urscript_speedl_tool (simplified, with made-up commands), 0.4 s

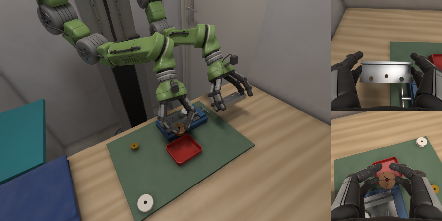R 8 390 354, 18 79 -59, -96 2 -27, 14, tips 18 -17 144, 18 14 143, -18 27 146, -18 -27 146. L 206 387 465, 35 71 -61, -87 0 -50, 108, tips 18 62 147, 18 -62 147, -18 -64 146, -18 64 146. Base. Camera 494, -6 66 75, 100 9 0

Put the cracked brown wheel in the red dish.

right: speedl(in_tool([0.040, 0.002, 0.092, -0.46, -0.10, 0.55]), a=5)
right: rq_move(225)
right: set_thumb([0.000, 0.000, 0.000])
right: set_index([0.000, 0.000, 0.000])
right: set_middle([0.000, 0.000, 0.000])
right: set_ring([0.000, 0.000, 0.000])
left: speedl(in_tool([0.000, -0.001, 0.000, 0.00, 0.00, 0.00]), a=5)
left: rq_move(37)
left: set_thumb([0.000, 0.000, 0.000])
left: set_index([0.000, 0.000, 0.000])
left: set_middle([0.000, 0.003, 0.000])
left: set_ring([0.000, 0.000, 0.000])
set_base([0.000, 0.000, 0.000])
